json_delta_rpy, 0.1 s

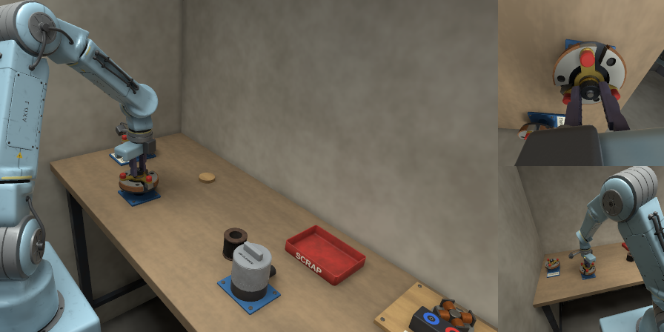R 448 208 86, 0 0 -100, -94 -35 0, 24. Camera -22 -714 633, 62 64 -46, 75 -66 9

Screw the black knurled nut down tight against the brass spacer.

{"arm": {"position": {"x": -0.3, "y": -1.8, "z": -0.1}, "rotation": {"roll": 0.0, "pitch": 0.0, "yaw": -12.0}, "grip": 0.00}}
